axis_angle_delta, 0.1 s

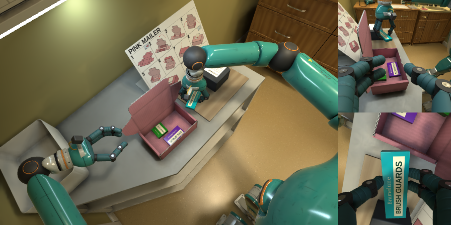R 568 -95 127, -1 0 -100, 90 44 -1, 33, tips 0 -24 144, 12 27 146, -12 26 146. L 587 233 242, -20 -91 -36, -98 21 3, 29, tips 0 23 145, 12 -23 146, -12 -22 147. Base. Camera 291 210 792, 40 -25 -88, -68 -73 -10

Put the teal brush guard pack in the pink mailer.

right position: 0.2 3.1 -0.1; rotation: 0.00 0.00 -1.00 10.3; gripper: 1.8; thumb: 0.0 2.2 -0.9; index: 0.0 -1.8 -0.5; middle: 0.0 -2.2 -0.7
left position: 0.0 0.0 0.0; rotation: 0.31 -0.80 -0.52 0.1; thumb: 0.0 0.0 0.0; index: 0.0 0.1 0.0; middle: 0.0 0.0 0.0
base: 0.0 0.0 0.0
